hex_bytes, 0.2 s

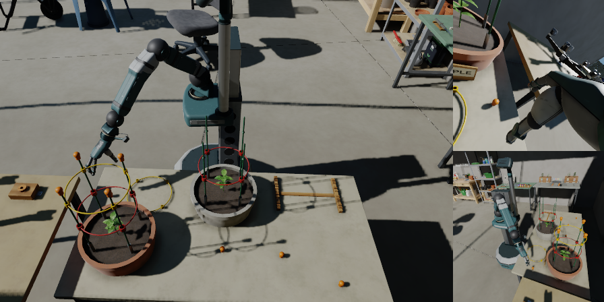R -547 1120 994, 0 100 -8, -73 -5 -69, 96, tips 15 -13 123, 24 106 124, 6 106 125. Base. Camera 1911, 1 71 70, 100 -2 0

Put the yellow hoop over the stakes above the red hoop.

8008008008008008000008008008008008008008008008007748007F4
